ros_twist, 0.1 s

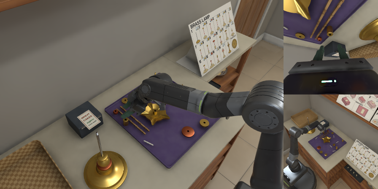R 697 55 97, 52 33 -79, -54 84 0, 46. Base. Camera 265 489 835, 43 -54 -72, -78 -63 1

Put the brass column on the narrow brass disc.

twist: {linear: {x: -0.006, y: 0.002, z: -0.048}, angular: {x: 0.00, y: 0.00, z: 0.00}}
gripper: {position: 0.046}
cmd_vel: {linear: {x: 0.000, y: 0.000}, angular: {z: 0.00}}
